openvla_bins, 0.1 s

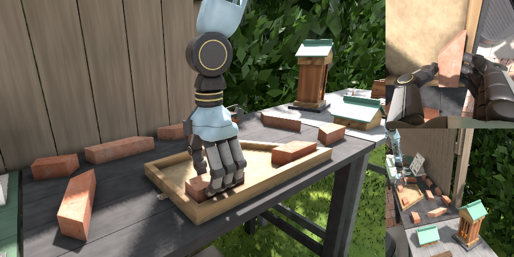R 44 114 579, 5 95 32, 55 24 -80, 48, tips 0 -37 176, 30 34 178, 0 34 178, -30 34 178. Base. Camera 363, -4 -94 -33

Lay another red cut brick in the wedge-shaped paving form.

128 129 128 128 128 128 55 128 128 128 128 128 128 128 128 128 128 128 128 128 128 128
